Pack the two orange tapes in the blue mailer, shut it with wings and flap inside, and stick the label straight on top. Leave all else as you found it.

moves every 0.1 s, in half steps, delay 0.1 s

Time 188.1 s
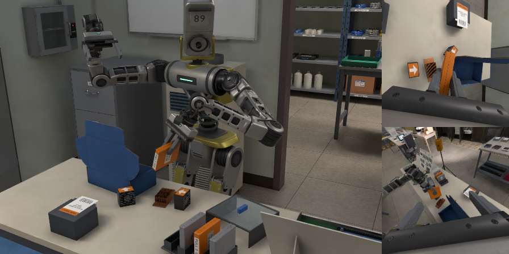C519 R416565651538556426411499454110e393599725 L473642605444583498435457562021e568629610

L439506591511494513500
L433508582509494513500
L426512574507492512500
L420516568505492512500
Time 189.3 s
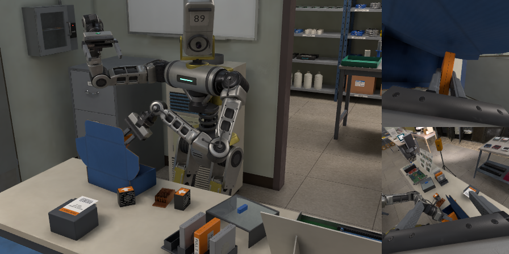C519 R416565651538556426411499454110e393599724 L422652648425566496439434545021e521652627

L482506503500498502500e488498501
hold
hold
L502500500
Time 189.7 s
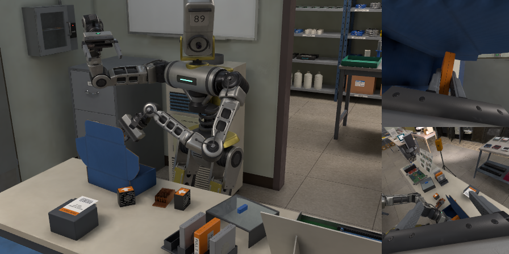C519 R416565651538556426411499454110e393599724 L417654650424565495440433544021e517652629

hold
L500508498
L498516494
L499536490
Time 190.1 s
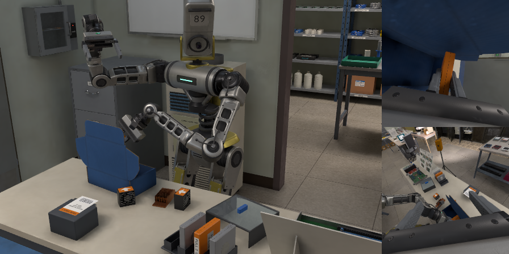C519 R416565651538556426411499454110e393599724 L417655650424565495440433544021e518652629

L497554490
L495566490
L494570492
L496564494
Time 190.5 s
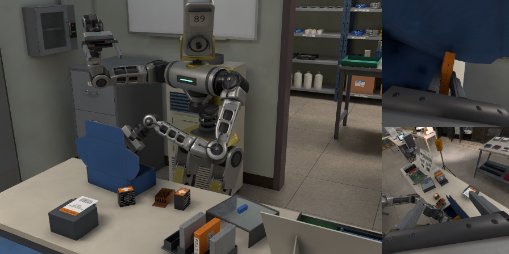C519 R416565651538556426411499454110e393599724 L415667648424565495440433544021e522655630

L498550496
L500536498
L500524500500500500512
L500512500
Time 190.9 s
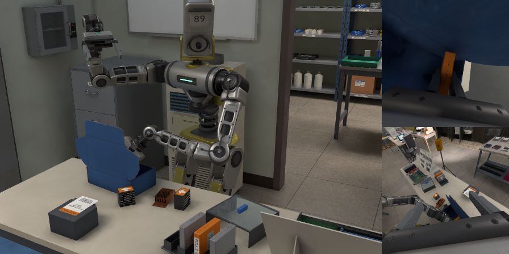C519 R416565651538556426411499454110e393599724 L415677647424565495440433544021e525658633

L500504500
hold
L502500500500500500532
L502498498
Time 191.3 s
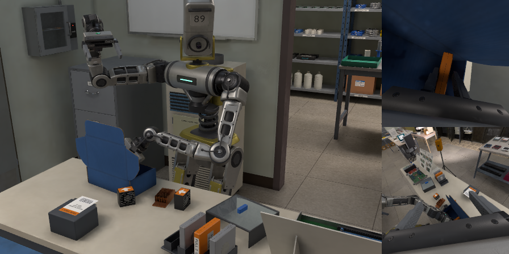C519 R416565651538556426411499454110e393599724 L415678647424565495440433544048e525659633

L504496498500500500534
L504494496e503492490
L504494496500500498515
L504502496498500496500
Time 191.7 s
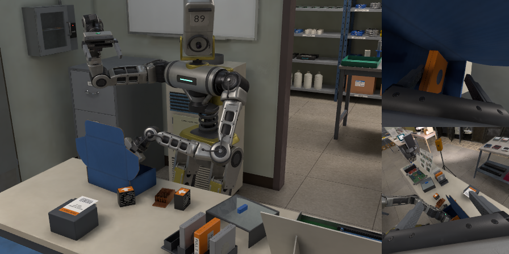C519 R416565651538556426411499454110e393599724 L416678646424565495440433544110e526658633

L506512496494500494500
L508522494492500492500
L508526492493502490500
L513524491491502487500
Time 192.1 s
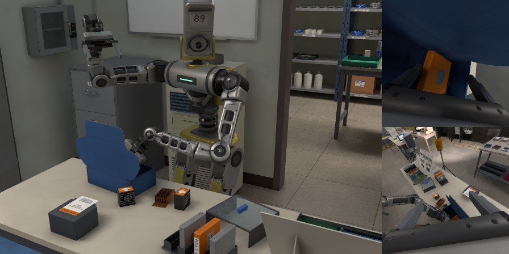C519 R416565651538556426411499454110e393599724 L417681645428569492436438546110e526658632

L517518489491500487500
L517510489492500492500
L513506491494500494500
hold
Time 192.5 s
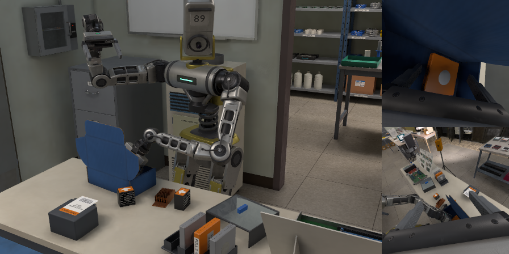C519 R416565651538556426411499454110e393599725 L421684643433573488432446550110e526657631

hold
hold
L500486502
L502470504
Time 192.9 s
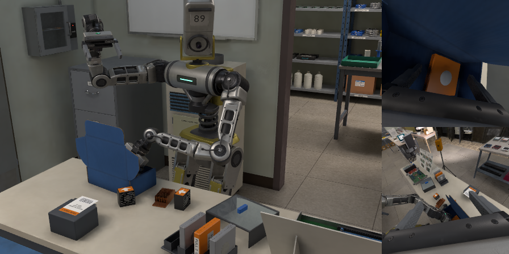C519 R416565651538556426411499454110e393599725 L421684643434574488432447551110e526657631

L504446506
L506426506
L510416503e481476477
L518420495498502498500
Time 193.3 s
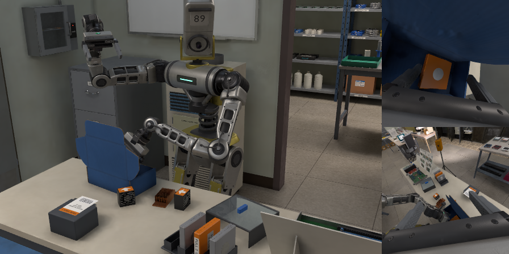C519 R416565651538556426411499454110e393599724 L422671644434574488432447551110e524655629

L537438476496504496500
L554458459494508492496
L567474442492510492500
L574482432492510492492
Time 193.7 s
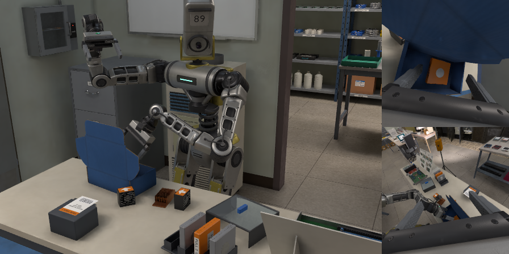C519 R416565651538556426411499454110e393599724 L431659638436576488432452555106e525649622

L576486428493508490500
L576484428493508490491e578460462
L576486426491506489500
L574486424490506491491
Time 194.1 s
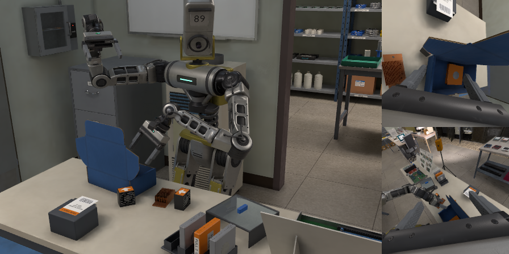C519 R416565651538556426411499454110e393599724 L448655622441580487433460562089e542643613

L572488424492506492500
L572488424492504492491
L573488422490504491500
L571490420490504491491
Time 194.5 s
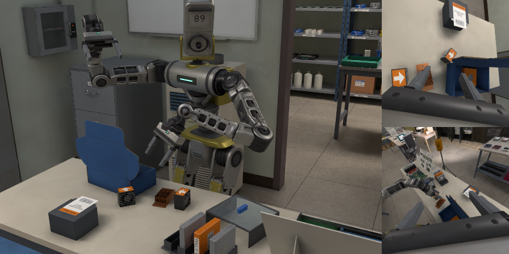C519 R416565651538556426411499454110e393599725 L464652605445582484433468567071e560634610

L569492420490502491500
L567494418490500491491
L567496416492500492500
L565498414492500494494
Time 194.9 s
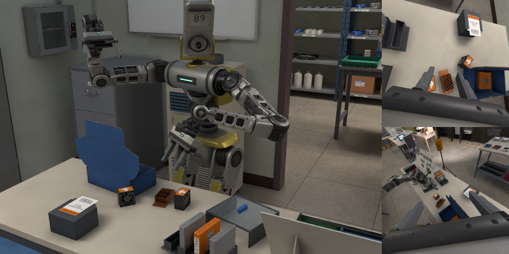C519 R416565651538556426411499454110e393599725 L479651588450584479433477570053e574624610

L563502411490498493500
L561504411490496491500
L557506411490496493500
L553510409490496493500
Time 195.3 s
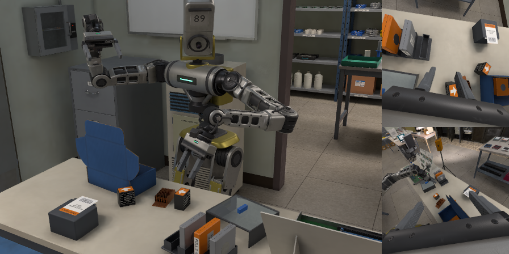C519 R416565651538556426411499454110e393599725 L493651568455585473431485571047e582617612

L551516407492494494500
L550518405492494494500
L546524404492492494500
L541528406492492494500
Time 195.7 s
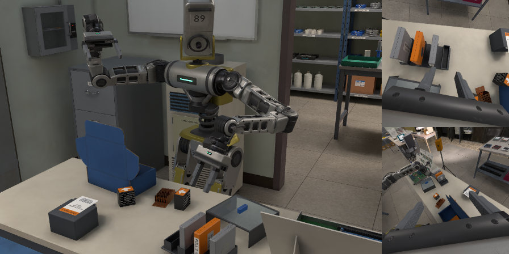C519 R416565651538556426411499454110e393599725 L504655548460585467428493569047e582617612

L535530410492492494500
L531528416492490496500
L520522437494492498500
L512516461496496498500
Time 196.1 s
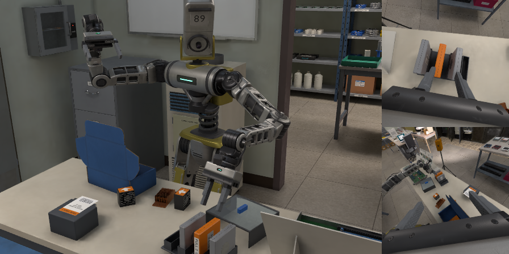C519 R416565651538556426411499454110e393599725 L512661529465585460423498564047e574621609

L505508482
hold
hold
L496508496
L493520490
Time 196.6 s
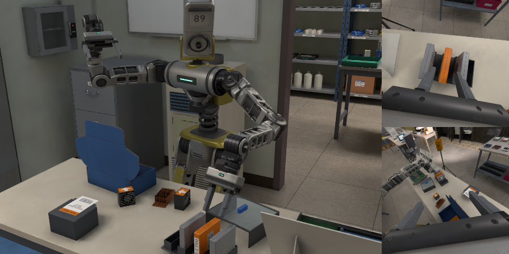C519 R416565651538556426411499454110e393599725 L513662526466585459423500563047e571622608

L485536483
L479546477
L479546477
L483540481
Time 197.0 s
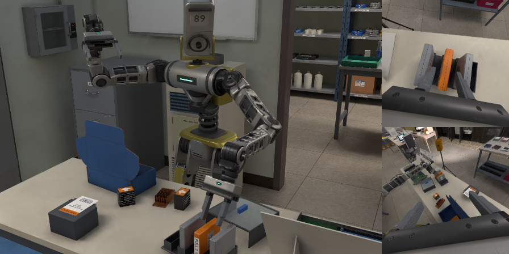C519 R416565651538556426411499454110e393599724 L510669522466585459423500563047e565625607

L491528487
L494516492
hold
hold
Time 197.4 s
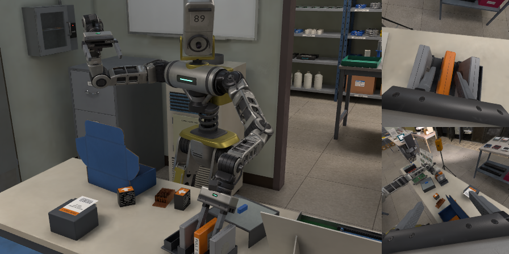C519 R416565651538556426411499454110e393599724 L508676519466585459423500563047e558627606

hold
L502500500500500500466
hold
L500500500
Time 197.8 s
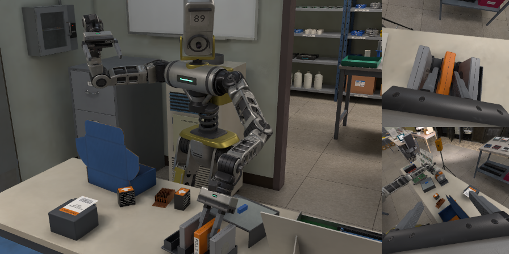C519 R416565651538556426411499454110e393599724 L507676519466585459423500563022e558627606

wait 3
L500492500
L500482500
L500462500
L500446502
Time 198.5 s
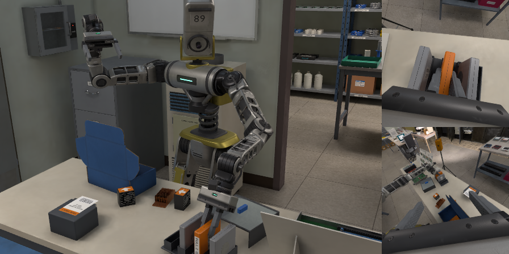C519 R416565651538556426411499454110e393599724 L507674519466585459423500563021e558626606

R496506500 L504430504502500498500
R488516497 L510420509504502498500e517464491
R478530495500500498500 L517412521508504496500
R470542492 L522410535510506495500
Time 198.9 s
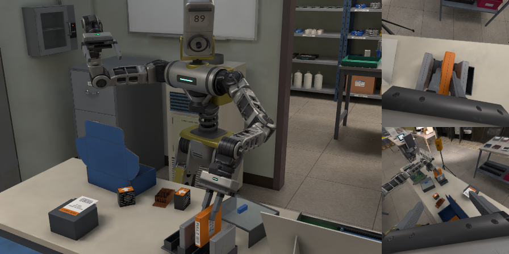C519 R415567651538556426411499454110e393600725 L508660520467586461423500564021e561621604

R462552494502500498500 L519414553514508495500
R460560494504500498500 L512424567516508495500
R462562494 L501436582516506497500
R462562496502502498500 L493450594516504499500
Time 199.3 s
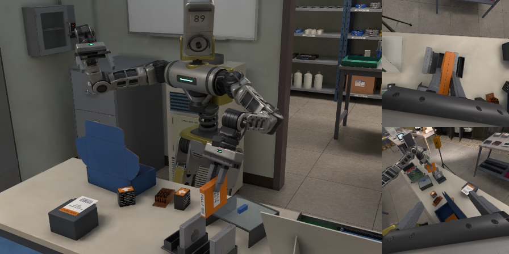C519 R408578649539556427411501454110e392607728 L512642530469590471426496567021e567614604

R464560500 L482466601516502499500
R468558500502502500500 L472476603516502501500
R472554500504502500500 L464488602514500505500
R476550501 L460496602512500507500e525496511
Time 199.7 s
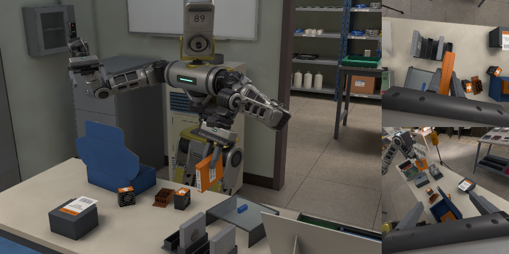C519 R400591649538557427411503455110e392615733 L509633551469593481427489568021e574612607

R478548503502502502500 L454504602512500507500e520498509
R478548505502502502500 L450508601512498507500
R480546505504502502500 L444512599512498509500
R480542503 L442514595509496511500
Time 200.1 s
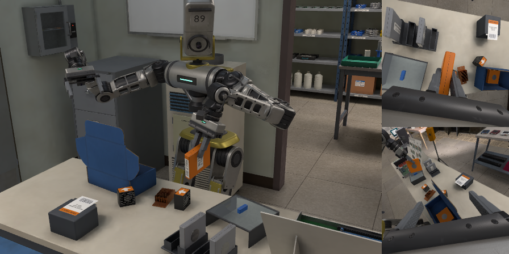C519 R395602649537559428410503456110e393620737 L500634573465593488427481566021e578612609

R482540503502504502500e505522510 L439518593509496511500
R482542505502504502500 L437518591509496511500
R484540505504502502500 L435518586509496511500
R484538507504502502500 L433520584507496512500
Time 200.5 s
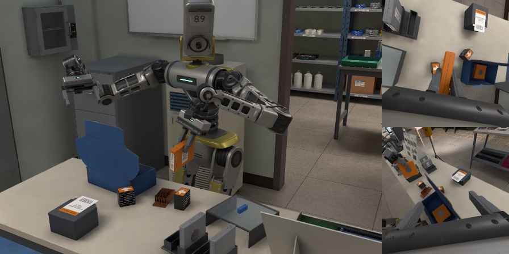C519 R391611650535560428409502458110e394625740 L487637593459591493427472562021e575617608

R486538507502504502500 L431522582507496512500
R488538505502504502500 L427522580507496512500
R488536505504502502500 L426522576505494514500
R486536507504502504500 L424522572505494514500
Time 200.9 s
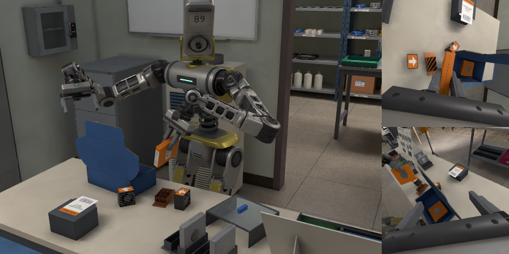C519 R388619652532562429408502460110e395628743 L472642611451587496428462558021e563625606

R486536507502504504500 L422522572507494516500
R488536507502504504500 L420520570507494516500
R490536507504504502500 L418520565505494516500
R490536507504504502500 L414520561505494516500
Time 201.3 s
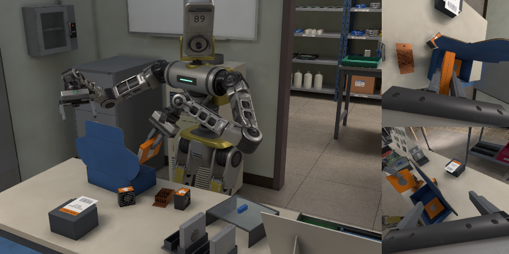C519 R385627653529565430407500462110e396630747 L454647627441581497430451552021e548635609

R487536509502504504500 L410520559505494518500
R487534509502504504500 L411518555503494520500
R490532507504504504500 L413516551503494520500
R492530508504504504500 L417516543503494518500e444524539
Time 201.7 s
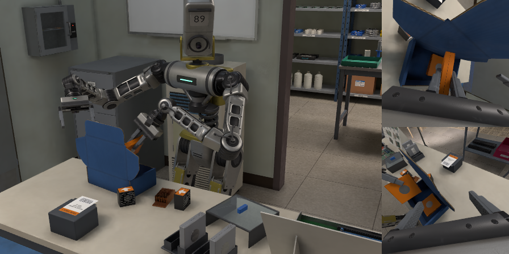C519 R382635655525567430406498465110e397633750 L435651640431573496435441548021e532644616

R492522506 L436512530503496514500e460514528
R494514504 L461506518502498508500
L484502507502498504500
hold
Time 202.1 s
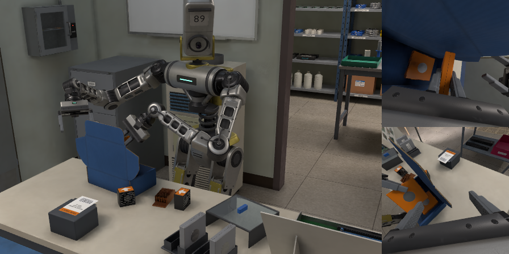C519 R381640656523568431406497467110e397634752 L421654647425565495440434544021e522648622

R502500500 L500500498
hold
hold
hold
L498510498
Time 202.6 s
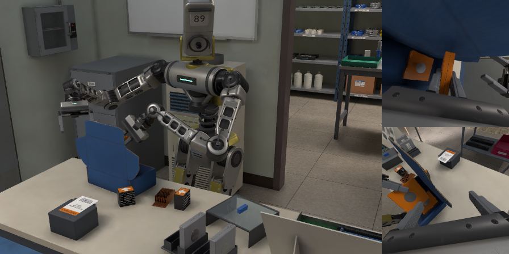C519 R381640656523568431406497467110e398634752 L420654647424565495440433544021e522649623

L496524496
L494546492
L491560489
L492562492
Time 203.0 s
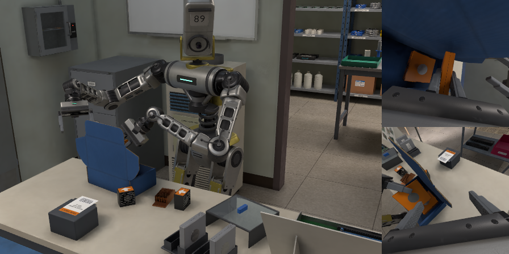C519 R381640656523568431406497467110e398634752 L420659646424565495440433544021e523650624

L494552494
L498538496
L500526500500500500511
L500514500
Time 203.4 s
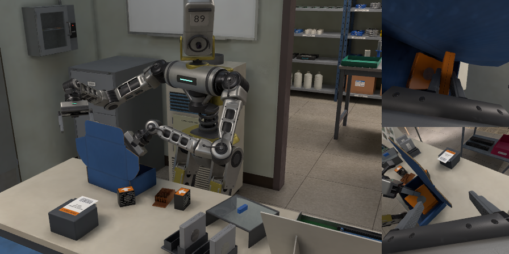C519 R381640656523568431406497467110e398634752 L418671645424565495440433544021e526654627

L500506500500500500532
L502500498
L504496496500500500534
L504494496
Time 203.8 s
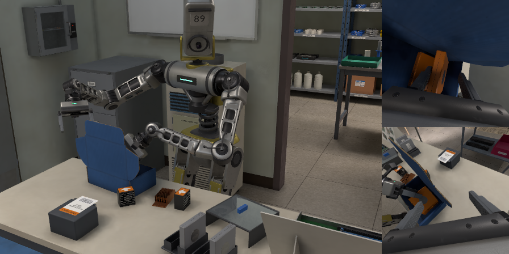C519 R381640656523568431406497467110e398634752 L418673645424565495440433544064e527654627

L506494496498500500516
L506502496496500496500e501492490
L506512496494500492500
L506522494493500490500
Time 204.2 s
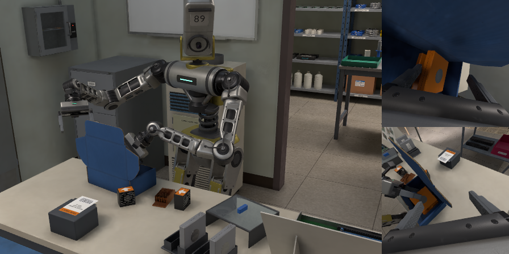C519 R381640656523568431406497467110e398634752 L420672644425566494439434545110e528654626

L506528496491502487500
L512526493489502485500
L517520487489500485500
L517512487493500490500
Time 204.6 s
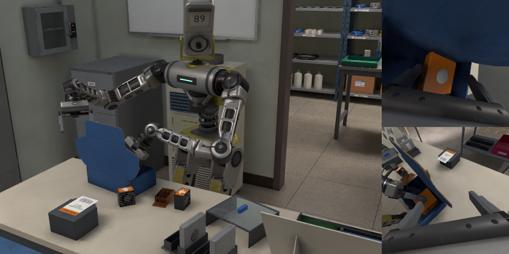C519 R381640656523568431406497467110e398634752 L421678643431572490434443549110e526653625

L513506491494500494500
hold
hold
hold
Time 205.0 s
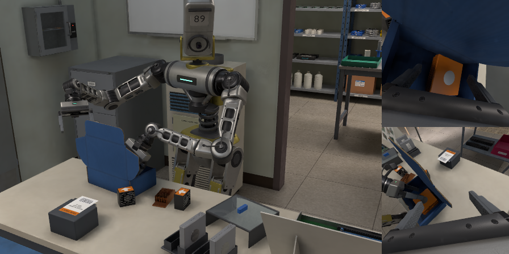C519 R381640656523568431406497467110e398634752 L424679641435575487431449552110e527652625

L500486502
L502470504
L506446506
L512428509500502500500
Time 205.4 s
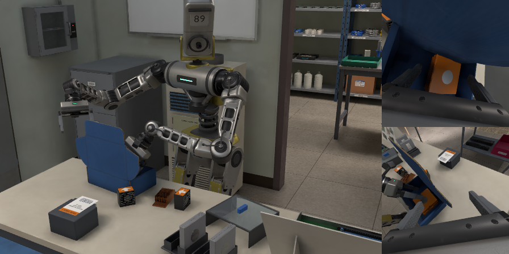C519 R381640656523568431406497467110e398634752 L424676641435575487431449552110e526651624

R498500502502500502500 L522426499496506498500e496470472
R498498506502500502491 L537438486490512497491
R495496510 L558454471486520497500
R493498514500500502488 L573464458482524495485
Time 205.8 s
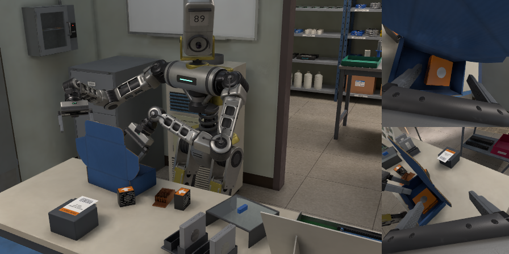C519 R380640657522569431406497466101e397634753 L429661641435575487433452557104e526646619

R489498517502500502500 L579466448480528495500
R487500519502500500488 L577464444480530497487
R485502517502500500500 L573462444480530497500
R485504515502500500488 L567460446480530497489
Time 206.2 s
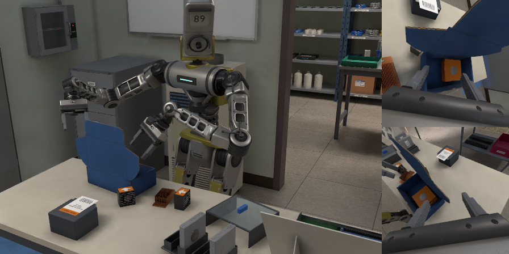C519 R378640660522570432406496466077e397633755 L446653630435575490445463575076e544637610

R487504513502502500500 L555462447480530499500
R491506510502502500495 L545466449480530499495
R494510504502500500500e502506494 L529474450480530499500
R498512498504500498500 L515480453480530499500
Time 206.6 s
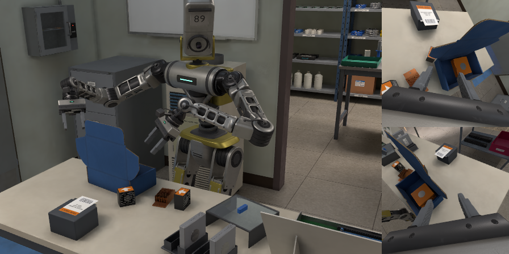C519 R376641663521571433406497467060e397632757 L458645619434575493464476590060e562626606

R505514490 L494490460480530501500
R509514484 L478500467480530501500
R513518477502500500500 L459514474482528501500e468504492
R518518473504500498500 L449520479484526501500
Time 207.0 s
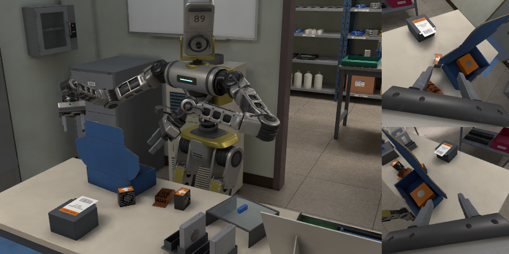C519 R376643661521572434406498467060e397634755 L458643610433574498486490598060e564622606

R515514477 L455520487488520501500
R513508485 L468514492490512501500
L484508497494506502500
hold
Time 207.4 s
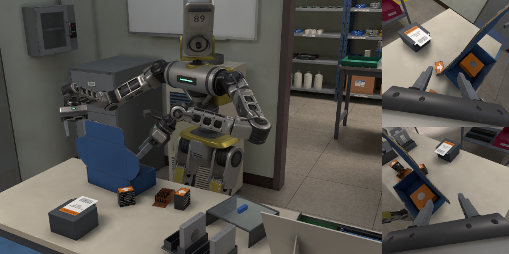C519 R380647656522573435406499467060e398635751 L449646606432573501501500600060e556624604

R500502500
hold
R500500500
hold
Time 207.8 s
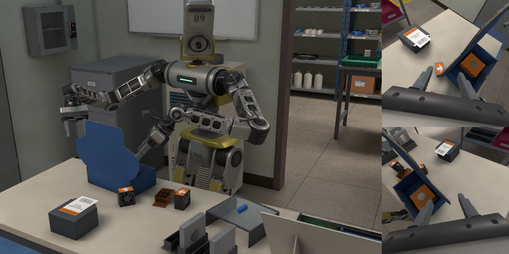C519 R380647656522573435406499467060e398635751 L448647606431573501502501600060e556624604

R500502498 L498504500
R502508492 L492510500
R505520482 L482520501
R510532473500502498500 L470530500
R514536471500502498491 L464534504502500500491
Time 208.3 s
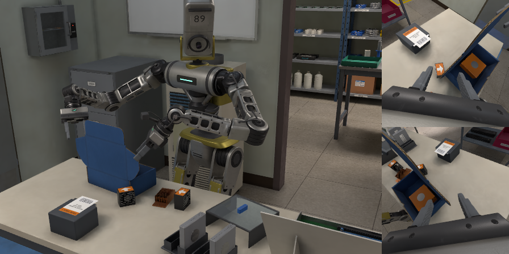C519 R380649654522573435406499467060e398636750 L446649606432573501502501600060e554626605

R515532477500502500500 L469532508
R519522487500504500477 L481522515500498500470
R522510497500506500500 L491510522500494500500
R528504504500506500480 L494504528500492500490
